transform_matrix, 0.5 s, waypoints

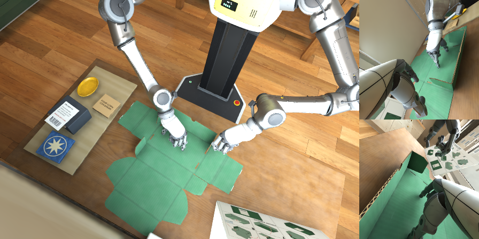R 630 -15 16, 19 -2 -98, 31 95 4, 68, tips 9 -10 132, 17 101 137, 6 47 80, -11 43 72. L 604 179 113, 22 -2 -98, -70 69 -17, 27, tips 15 -20 123, 17 -78 124, 7 -47 80, -11 -43 71. Base. Camera 1016 106 989, -45 -13 -88, -44 89 9
right matrix: -0.933 0.308 0.186 0.630 0.311 0.950 -0.016 -0.015 -0.182 0.043 -0.982 0.016; gripper: 0.068; thumb: 0.009 -0.010 0.132; index: 0.017 0.101 0.137; middle: 0.006 0.047 0.080; ring: -0.011 0.043 0.072
left matrix: -0.677 -0.702 0.220 0.604 -0.722 0.691 -0.017 0.179 -0.140 -0.170 -0.975 0.113; gripper: 0.027; thumb: 0.015 -0.020 0.123; index: 0.017 -0.078 0.124; middle: 0.007 -0.047 0.080; ring: -0.011 -0.043 0.071
base: 0.000 0.000 0.000

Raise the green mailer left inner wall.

right matrix: -0.929 0.329 0.171 0.630 0.327 0.944 -0.040 -0.017 -0.174 0.019 -0.985 -0.001; gripper: 0.052; thumb: 0.010 -0.005 0.134; index: 0.016 0.099 0.137; ring: -0.011 0.044 0.071
left matrix: -0.905 -0.402 0.139 0.636 -0.416 0.904 -0.096 0.223 -0.087 -0.145 -0.986 0.110; gripper: 0.024; thumb: 0.015 -0.023 0.123; middle: 0.007 -0.047 0.079
